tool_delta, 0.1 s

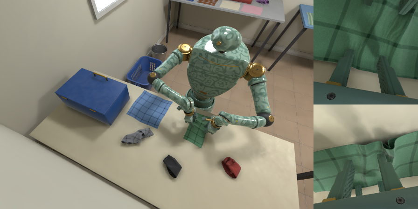R 276 933 471, 37 91 -18, 42 0 91, 37. L 353 934 424, -23 97 11, 42 -1 91, 38. Base. Camera 960, 1 83 56, 100 -1 0

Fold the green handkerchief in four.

R497499494 L502501493 B500500500
